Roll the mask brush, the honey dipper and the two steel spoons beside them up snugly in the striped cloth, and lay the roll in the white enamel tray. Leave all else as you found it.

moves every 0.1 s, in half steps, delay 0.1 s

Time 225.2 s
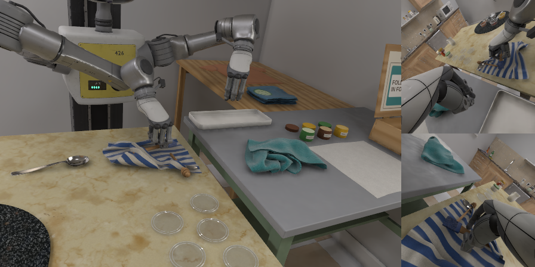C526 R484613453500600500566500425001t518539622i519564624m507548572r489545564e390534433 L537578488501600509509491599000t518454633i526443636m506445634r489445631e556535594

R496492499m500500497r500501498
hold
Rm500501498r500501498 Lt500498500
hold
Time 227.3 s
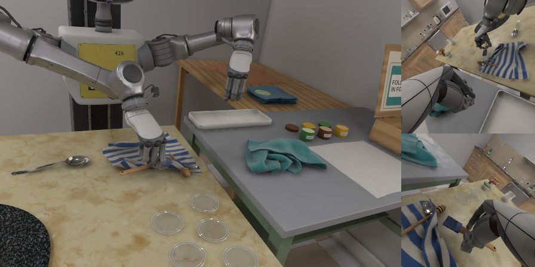C526 R484610418500600500566500425002t518539622i519564624m507549568r489546560e380536430 L537578488501600509509491599000t518453633i526443636m506445634r489445631e556535594

R516504459
R514498464
R516482480
R515468500e520482510
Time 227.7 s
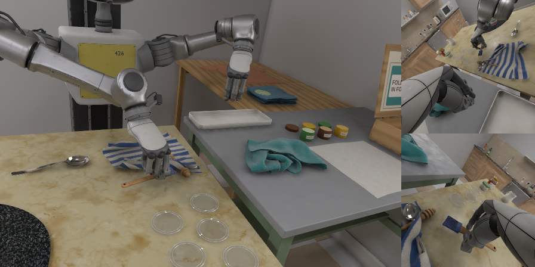C526 R487612410500600500566500425002t518539622i519564624m507549568r489546560e382539429 L537578487501600509509491599000t518453633i526443636m506445634r489445631e556535594

R515454521
R512450532
R508464525
R501486511
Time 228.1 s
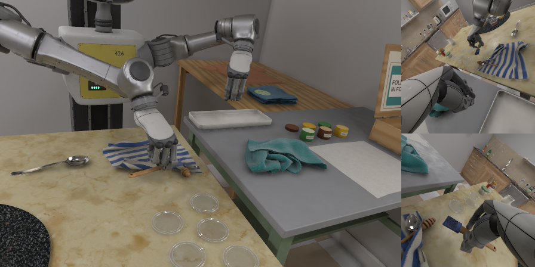C526 R491604412500600500566500425002t518539622i519564624m507549568r489546560e385534431 L537578488501600509509491599000t518453633i526443636m506445634r489445631e556535594

hold
hold
hold
Re511478511
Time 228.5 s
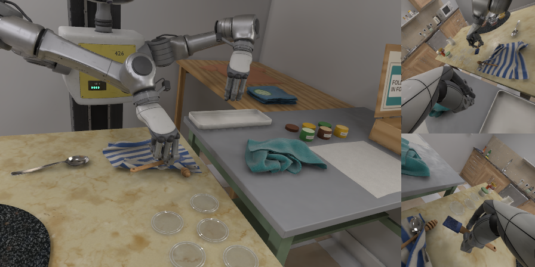C526 R491602413500600500566500425002t518539622i519564624m507549568r489546560e385533432 L537578487501600509509490599000t518453633i526443636m506445634r489445631e556535594

Re516454523
Re521446529 Lt500499499
R495496503e521448531
R464496509500502500500e490458520
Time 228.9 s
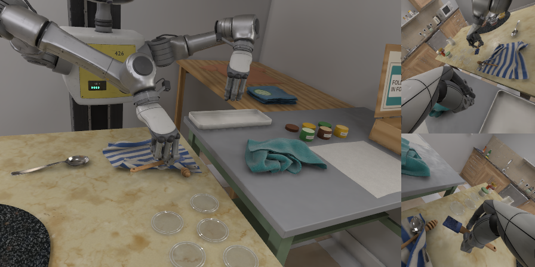C526 R491602413500600500566500425002t518539622i519564624m507549568r489546560e388526436 L537578487501600509509491599000t518453633i526443636m506445634r489445631e556535594

R422500518500506500500e445472504
R392502524500510500500e415482493
R384500528500510500500e408488493
R386502531502510501500e407492497
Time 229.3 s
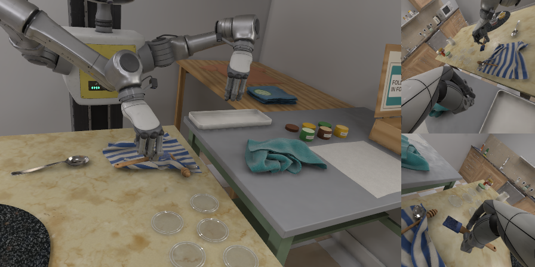C526 R482602415500600499564499423002t518539622i519564624m507549568r489546560e378518438 L537578487501600509509491599000t518454633i526444636m506445634r489445631e556535594

R386504531502510501500e406494503
R386504529501510502500
R387502527501510502500
R386502529501510502500
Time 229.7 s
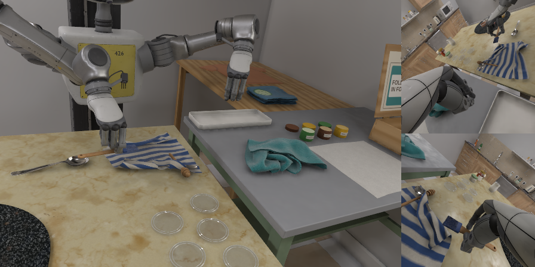C526 R456603422501600499558499418002t518539622i519564624m507549568r489546560e358517438 L537578488501600509509491599000t518454633i526444636m506445634r489445631e556535594

R386502529499508502500 Lt500498500
R404502523499508502500e419502523
R435504517e463464536
R457506513503502503500e512414555
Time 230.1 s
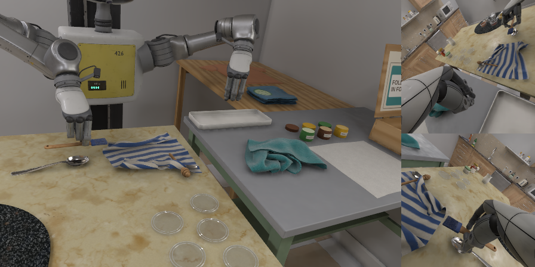C526 R436604427501600499553499415002t518539622i519564624m507549568r489546560e337519442 L537578487501600509509491599000t518454633i526443636m506445634r489445631e556535594

R462504510505502505500e534396565
R471500507e528428547
Re516472519
hold
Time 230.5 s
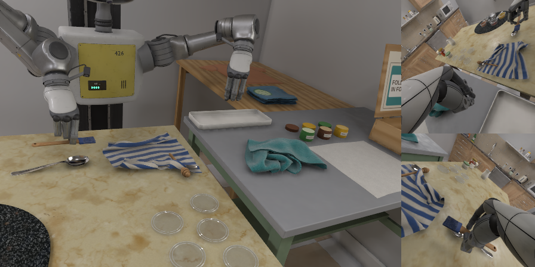C526 R426605430499600501551502414002t518539622i519564624m507549568r489546560e340503453 L537578488501600509509491599000t518453633i526443636m506445634r489445631e556535594

hold
hold
R503502468500502500500e497522482
R506506431499502498500e488542468
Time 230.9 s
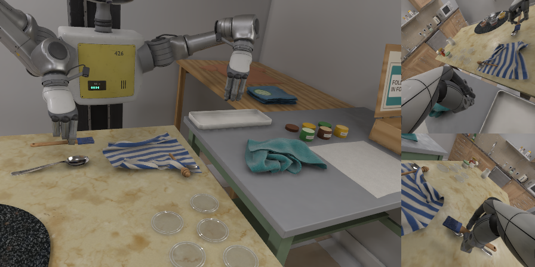C526 R426605430498600501551502414002t518539622i519564624m507549568r489546560e340502453 L537578487501600510509490599000t518453633i526443636m506445634r489445631e556535594

R507508413e486554461
R506510417499502498500e488556461
R505520431e490562460
R502532447497502497500e492566461
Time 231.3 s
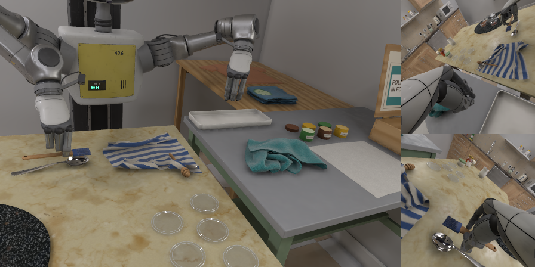C526 R428607414499600501550502413002t518539622i519564624m507549568r489546560e338511446 L537578487501600509509490599000t518453633i526443636m506445634r489445631e556535594

R501544467e494566463
R498550483e494562467
R496542493e499552475
R498528499e498536483
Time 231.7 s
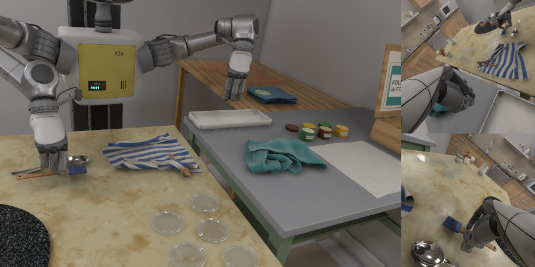C526 R428614406500600501550501413002t518539622i519564624m507549568r489546560e336524439 L537578487501600509509491599000t518453633i526443636m506445634r489445631e556535594

R499514502e501522490
hold
hold
R498498501
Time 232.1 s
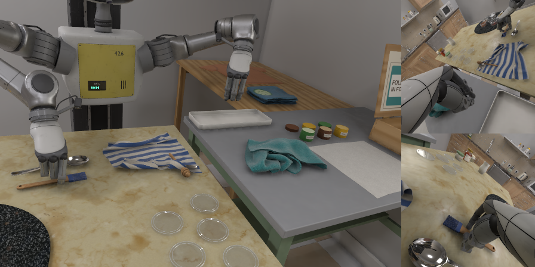C526 R428620406500600500549500413002t518539622i519564624m507549568r489546560e336529437 L537578487501600509509491599000t518453633i526443636m506445634r489445631e556535594

Rt501507498i501494498 L496500501500502500500
Rt500502499i500498499 L482506499500510500500
Rt500499500i500501500 L466514497499520502500
L456518494498526501500
